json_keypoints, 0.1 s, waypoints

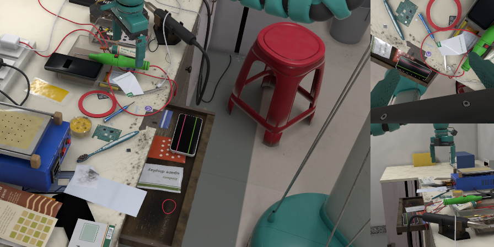R 605 -464 221, 0 0 -100, 0 -100 0, 110. Camera 1173 522 1139, -44 -54 -72, -84 53 11
{"arm": {"points": [604.8, -463.7, 340.7, 604.6, -398.5, 220.7, 604.7, -528.5, 220.6]}}

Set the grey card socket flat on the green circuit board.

{"arm": {"points": [604.8, -463.7, 340.7, 604.6, -401.5, 220.7, 604.7, -525.5, 220.6]}}
